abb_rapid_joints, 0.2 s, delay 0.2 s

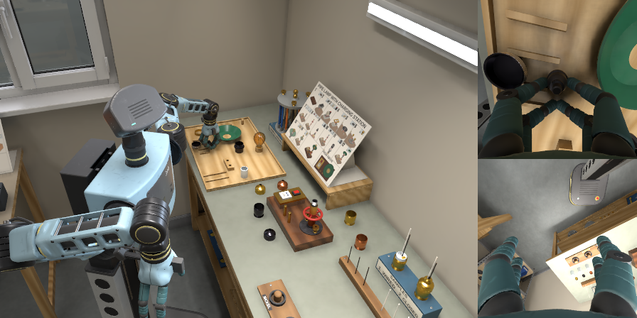R joints 37 134 -9 116 -43 102 103, 270 -388 425, 0 0 -100, 0 100 0, 112, tips 19 -66 131, 19 66 131, -19 66 131, -19 -66 131. L joints 93 121 -121 63 -79 64 -19, 64 738 25, -1 0 -100, 77 64 -1, 24, tips 19 20 130, 19 -21 130, -19 -6 126, -19 5 126. Torso joints 766. Base. Camera 531 -869 1175, -16 79 -59, 98 20 0
T_ROB_R: MoveAbsJ [37.0,133.6,-8.7,116.0,-42.7,102.4,103.2], vmax, fine, tool0;
T_ROB_R: g_MoveTo 111.7;
T_ROB_R: Set_thumb [18.6,-65.9,131.2];
T_ROB_R: Set_index [18.6,65.7,131.2];
T_ROB_R: Set_middle [-18.6,65.7,131.2];
T_ROB_R: Set_ring [-18.6,-65.7,131.2];
T_ROB_L: MoveAbsJ [93.3,120.9,-121.0,63.4,-78.9,64.3,-19.4], vmax, fine, tool0;
T_ROB_L: g_MoveTo 24.5;
T_ROB_L: Set_thumb [19.0,20.0,129.7];
T_ROB_L: Set_index [18.6,-20.6,130.5];
T_ROB_L: Set_middle [-18.6,-6.4,126.1];
T_ROB_L: Set_ring [-18.6,5.1,125.6];
Set_torso [766.2];
Set_base [0.0,0.0,0.0];

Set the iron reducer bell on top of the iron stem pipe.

T_ROB_R: MoveAbsJ [37.0,133.6,-8.8,116.0,-42.7,102.4,103.1], vmax, fine, tool0;
T_ROB_L: MoveAbsJ [90.3,122.4,-116.3,66.1,-79.6,66.3,-18.3], vmax, fine, tool0;
T_ROB_L: g_MoveTo 9.3;
T_ROB_L: Set_thumb [19.0,5.1,124.7];
T_ROB_L: Set_index [18.6,2.7,120.6];
T_ROB_L: Set_middle [-18.6,4.0,120.7];
T_ROB_L: Set_ring [-18.6,-5.4,120.3];
Set_base [0.1,0.1,0.0];
